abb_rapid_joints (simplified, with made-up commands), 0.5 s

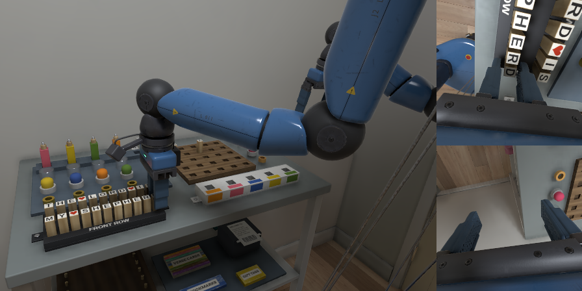R joints -19 5 117 0 -111 19, 455 -85 1028, 17 6 -98, -1 100 6, 94. L joints 41 1 97 0 -98 -131, 357 454 894, 0 0 -100, 100 0 0, 27. Torso joints 808. Base. Camera -182 630 1255, 79 -47 -38, -49 -87 6
T_ROB_R: MoveAbsJ [-19.1,4.9,116.6,0.1,-111.3,19.0], v10, fine, tool0;
T_ROB_R: g_MoveTo 94.0;
T_ROB_L: MoveAbsJ [40.7,1.1,96.8,0.0,-97.7,-130.9], v10, fine, tool0;
T_ROB_L: g_MoveTo 27.3;
Set_torso [808.1];
Set_base [0.0,0.0,0.0];

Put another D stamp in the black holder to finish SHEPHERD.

T_ROB_L: MoveAbsJ [41.3,1.7,101.1,0.0,-102.5,-131.5], v40, fine, tool0;
Set_base [0.0,-0.1,0.0];
